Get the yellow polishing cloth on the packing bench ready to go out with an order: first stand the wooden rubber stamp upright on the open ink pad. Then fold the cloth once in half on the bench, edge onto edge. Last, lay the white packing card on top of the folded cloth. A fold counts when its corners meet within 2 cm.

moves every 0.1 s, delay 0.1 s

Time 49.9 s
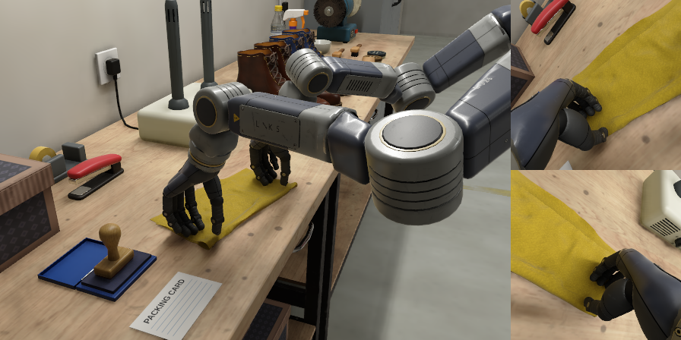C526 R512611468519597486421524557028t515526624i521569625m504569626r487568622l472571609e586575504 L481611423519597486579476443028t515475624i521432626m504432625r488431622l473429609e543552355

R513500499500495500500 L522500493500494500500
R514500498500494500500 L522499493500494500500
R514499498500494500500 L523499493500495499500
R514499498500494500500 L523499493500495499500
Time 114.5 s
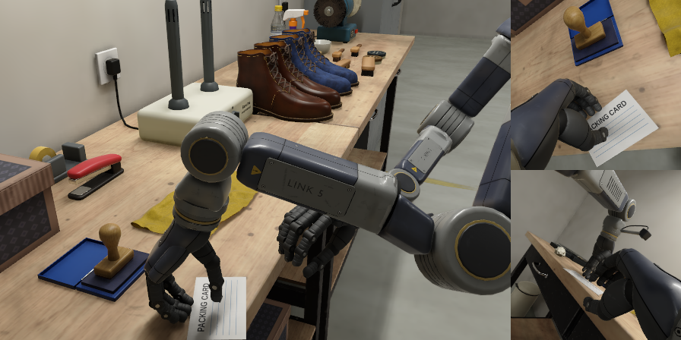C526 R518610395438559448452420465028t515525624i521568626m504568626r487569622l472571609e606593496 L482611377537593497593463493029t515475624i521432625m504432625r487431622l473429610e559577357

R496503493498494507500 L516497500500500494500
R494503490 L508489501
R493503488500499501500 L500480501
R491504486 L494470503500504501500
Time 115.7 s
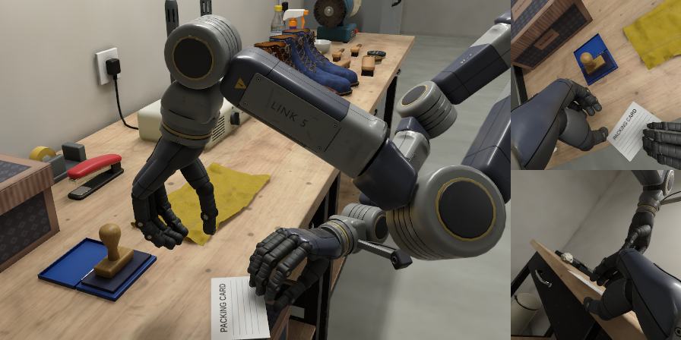C526 R507615383438554443461416463028t515525624i521568626m504568626r487569622l472571609e588579480 L480584380533594490590465472028t515475624i521432625m504432625r487431622l473429610e549564355

hold
R495499495499504500500
R489499490500509500500
R487499488500510500500
R489499490500509500500t500504500i500495500m500495500r500495500l500496500
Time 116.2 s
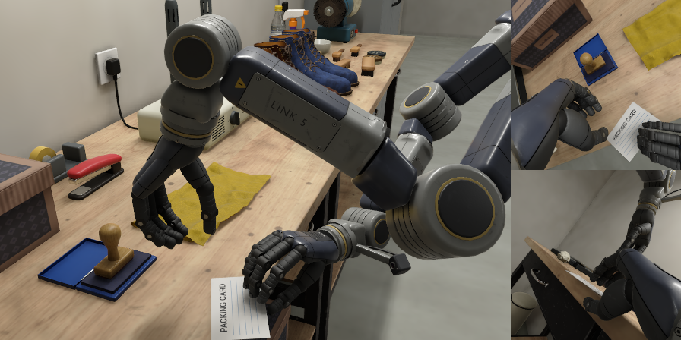C526 R503615380433554448458416467028t515525624i521568626m504568626r487569622l472571609e589577470 L480585380533594490590465472028t515475624i521432625m504432625r487431622l473429610e549564355

R495497495500506501500t500505500i500494500m500494500r500494500l500495500
Ri500494500m500494500r500494500l500495500
R501497502t500504500i500494499m500494499r500494500l500494500
R501496501t499504500i500494499m500494499r500494500l500494500
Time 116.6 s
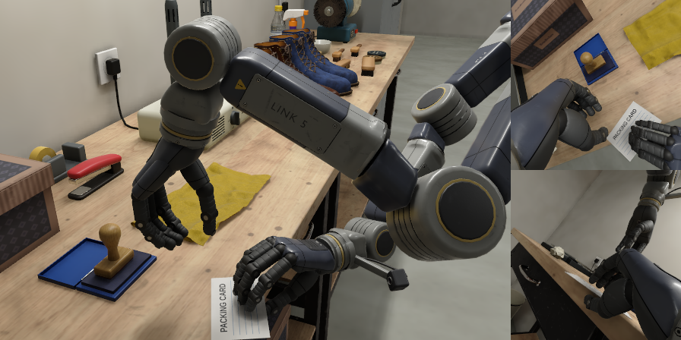C526 R500615378429553453456415470018t516530624i521563626m504563626r487564622l472567609e590575464 L480585380533594490590465472028t515475624i521432625m504432625r487431622l473429610e549564355

R502495500t499504500i500494500m500494500r500494499l500494500
R502495501t500504500m500495500r500494499l500494500
R502495501t500505500i500496500m500495500r500494500l500494500
R502494501t500505500i500494500m500494500r500495500l501494500
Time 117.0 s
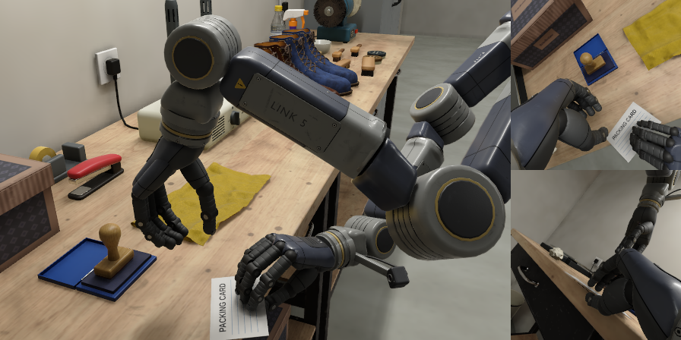C526 R500614378429553453456415470007t515534624i521556626m504556626r487557621l472559609e590575465 L480585380533594490590465472028t515475624i521432625m504432625r487431622l473429610e549564355

R502493501t500505500m500496500r500496500
R502492501t500501499i500499499m500500499r500495500l500495500
R502490501t501507498i500497498m500499499l500496500
R502487501t501512495i499495497m500498498
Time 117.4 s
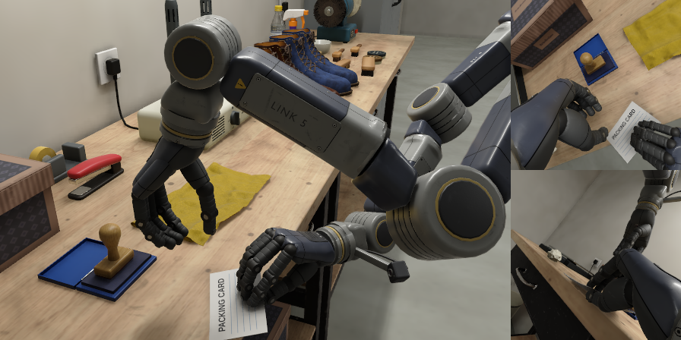C526 R500611378429553453456415470001t515537625i521553626m504552625r487550622l472552610e589576469 L480585380533594490590465472028t515475624i521432625m504432625r487431622l473429610e549564355

R502483501t502515495i499493497m500497498
R502480500t501513495r501497499
R501479501t501512496i499491497m500496499r501496498l500499500
R501481501
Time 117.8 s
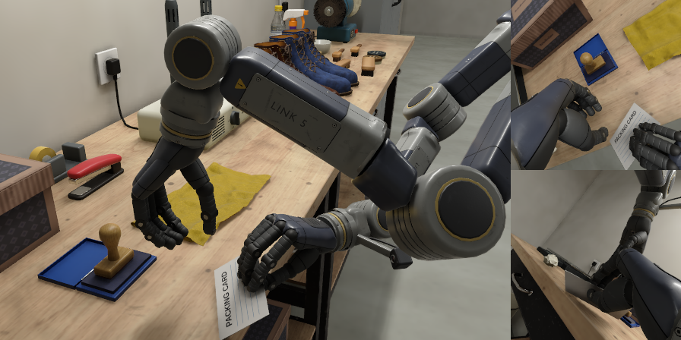C526 R500605378429553453456415470000t515540624i521554625m504552624r487549622l472550610e589577472 L480585380533594490590465472028t515475624i521432625m504432625r487431622l473429610e549564355

R502488501i500490496r500498499
hold
hold
hold
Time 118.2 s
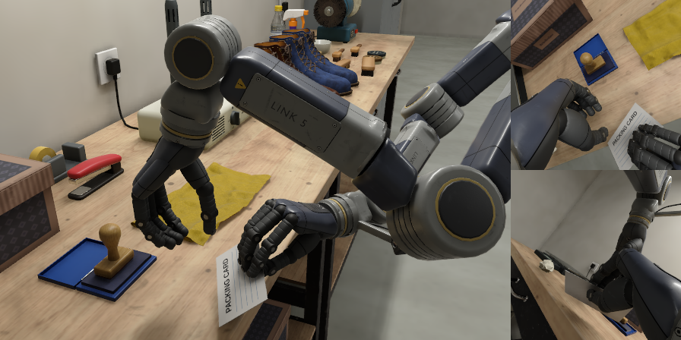C526 R500600378429553453456415470000t516539624i521553625m504551625r487548621l472549610e589578474 L480585380533594490590465472028t515475624i521432625m504432625r487431622l473429610e549564355

R500496508500502500500
R498492517499504500500
R495489528498506501500
R492486537498508501500
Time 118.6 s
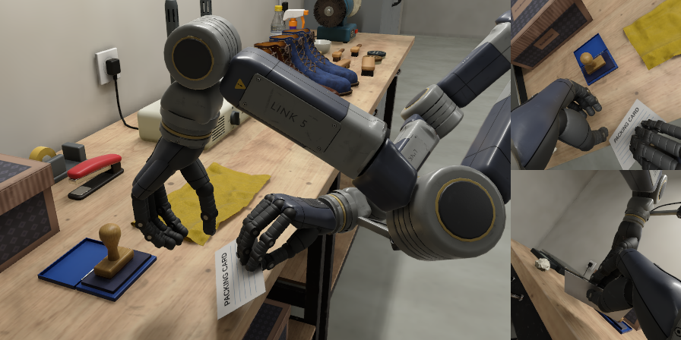C526 R499598383428553456455415473000t516539624i522553625m504551625r487548622l472549610e590581479 L480585380533594490590465472028t515475624i521432625m504432625r487431622l473429610e549564355

R490488544498509501500
R490491547497509501500e512513520
R489495548497510501500e513512518
R489498548498510502500
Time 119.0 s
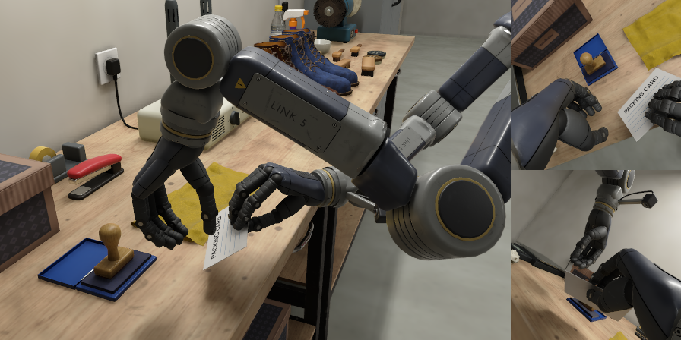C526 R494593403421550464453414483000t516539624i522553625m504551625r487548622l472549610e596587488 L480585380533594490590465472028t515475624i521432625m504432625r487431622l473429610e549564355

R489499548498510502500
R489500548497510501500
R489500548497510501500
R489499548498510501500
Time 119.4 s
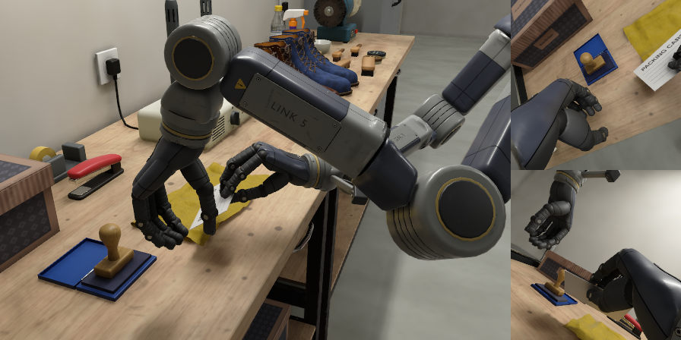C526 R489593422416548474453412492000t516539624i522553625m504551625r487548622l472549610e600590494 L480585380533594490590465472028t515475624i521432625m504432625r487431622l473429610e549564355

R489499547498510501500
R489500545498509501500
R491507539499506501500t499512496m501497498
R493514532
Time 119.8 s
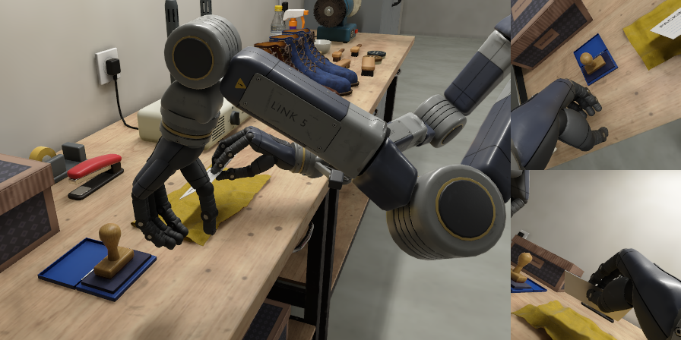C526 R484593443412546485453412501000t516539624i522553625m504551625r487548622l472549610e603591499 L480585380533594490590465472028t515475624i521432625m504432625r487431622l473429610e549564355

R495520523
R497523516
R499519509
R501512505
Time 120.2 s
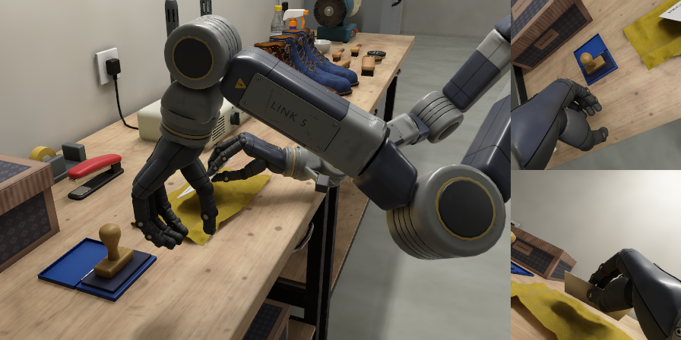C526 R481603455412545486454411502000t515539624i522553625m504551625r487548622l472549610e602590504 L480585380533594490590465472028t515475624i521432625m504432625r487431622l473429610e549564355

R502506501
R501502501
hold
hold
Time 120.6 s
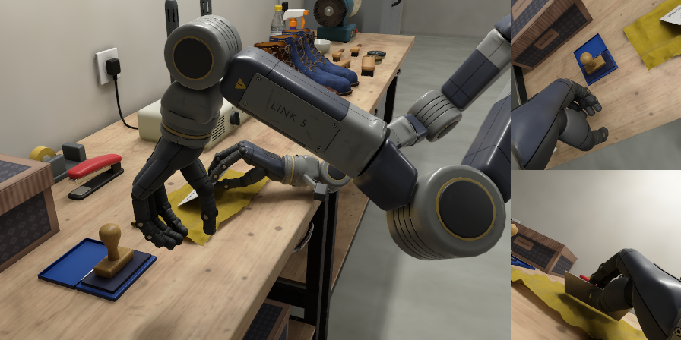C526 R481606455412545486454411502000t515539624i522553625m504551625r487548622l472549610e602590504 L480585380533594490590465472028t515475624i521432625m504432625r487431622l473429610e549564355

Rt500509497i499493498m500498499
Rt500503499i500498499m500499500r500499500
Rt500499500i500501500m500501500r500501500l500501500
Rt500498500i500502500m500502500r500502500l500503500
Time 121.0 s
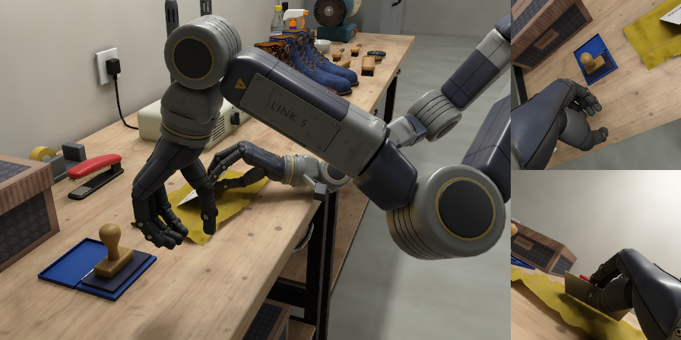C526 R481606455412545486454411502000t515539624i522553626m504551625r487548622l472549610e602590504 L480585380533594490590465472028t515475624i521432625m504432625r487431622l473429610e549564355

Rt500497500i500503500m500504500r500504500l500504500
Rt500496500i500504500m500505500r500505500l500505500
Rt500495500i500506500m500507500r501508500l500509500
Rt500498500m500506500r501508499
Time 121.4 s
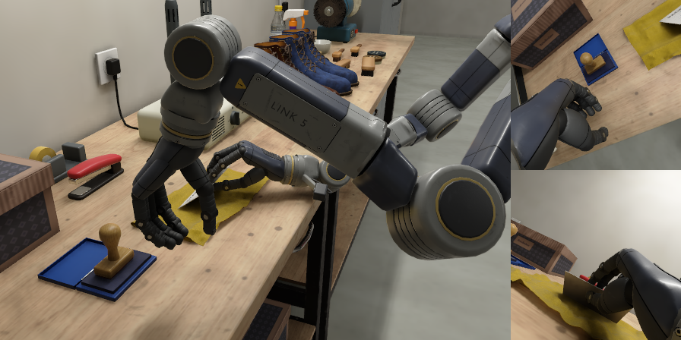C526 R481606455412546486454411502007t515535624i522557626m504555625r487552622l472554609e602590504 L480585380533594490590465472028t515475624i521432625m504432625r487431622l473429610e549564355

Ri499503500r500508500
Rl500505500
R503499501
R508498501
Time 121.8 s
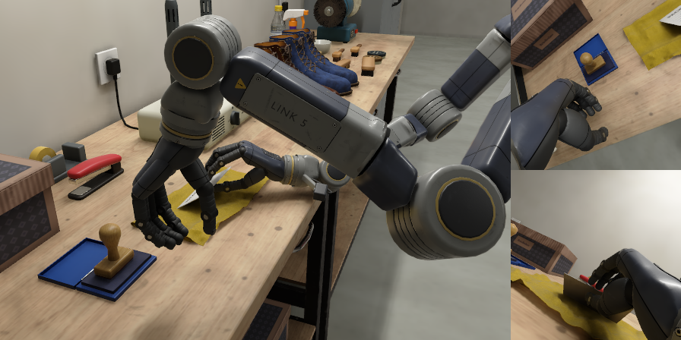C526 R481606455412545486454411502013t516533624i521561626m504560625r487561621l472562610e602590504 L480585380533594490590465472028t515475624i521432625m504432625r487431622l473429610e549564355

R513497502t499496500i500504500m500504500r500504500l500504500
R515494503500500499500t499492500i500507500m500508500r500508500l500507500
R516490503500500497500
R515483503500500494500t500495500
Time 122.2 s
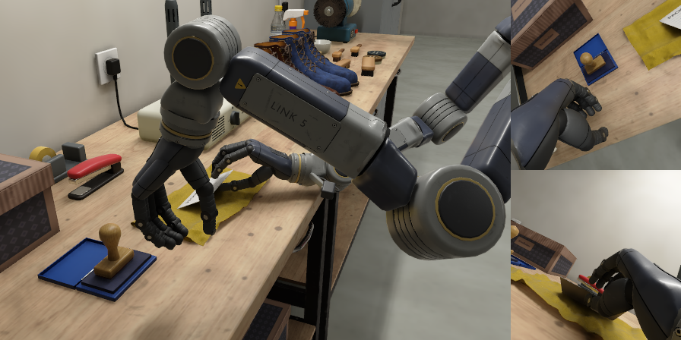C526 R485605456412546486453412502019t515530624i521564626m504564625r487565621l472567610e607592505 L480585380533594490590465472028t515475624i521432625m504432625r487431622l473429610e549564355

R515477503501500493500
R512473503502500493500
R507472502502500493500
R503474500501500493500 L501499500
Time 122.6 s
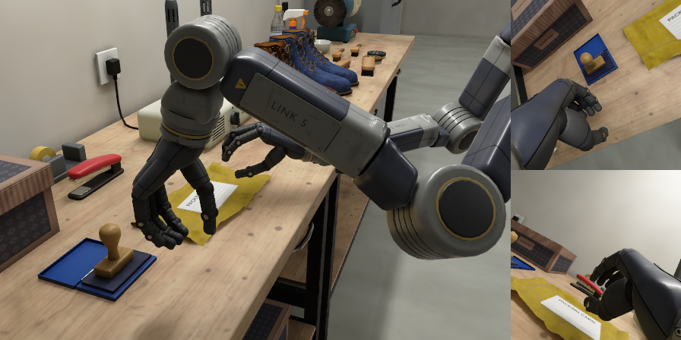C526 R491594457418556487443418502028t515525624i521568626m504568625r487569622l472570609e615597503 L480585380533594490590465472028t515475624i521432625m504432625r487431622l473429610e549564355

R502480501501500494500
R503486500501500495500
hold
hold
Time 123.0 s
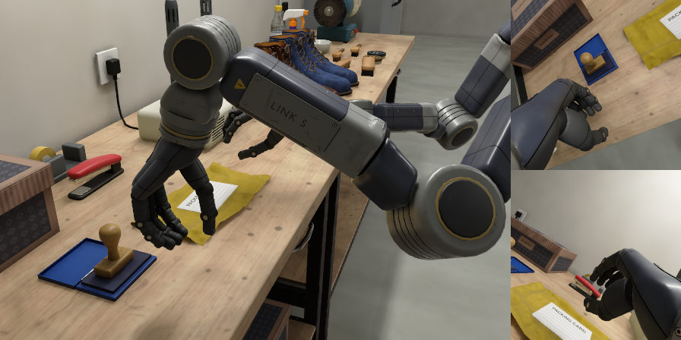C526 R492587457423563488437422501028t515525624i521568626m504568625r487569622l472570609e612595506 L480585380533594490590465472028t515475624i521432625m504432625r487431622l473429610e549564355

hold
hold
R501499501
hold
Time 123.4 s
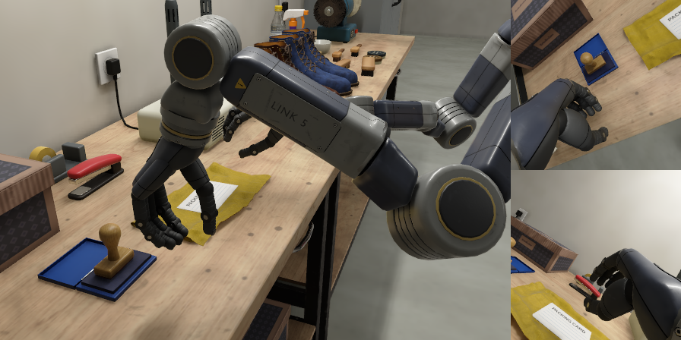C526 R492587457423563488437423501028t515525624i521568626m504568625r487569622l472570609e611595506 L480585380533594490590465472028t515475624i521432625m504432625r487431622l473429610e549564355

hold
hold
hold
hold
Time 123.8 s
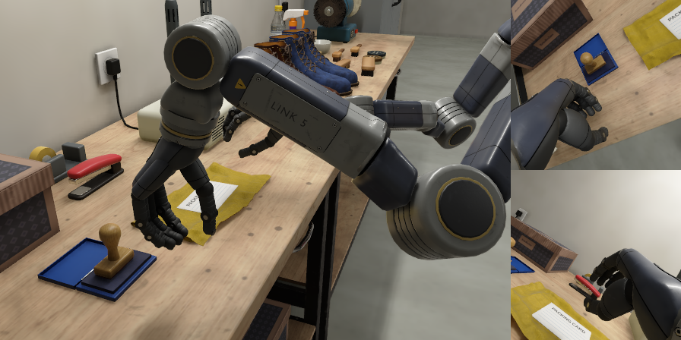C526 R492587457423563488437423501028t515525624i521568626m504568625r487569622l472570609e611595506 L480585380533594490590465472028t515475624i521432625m504432625r487431622l473429610e549564355

done
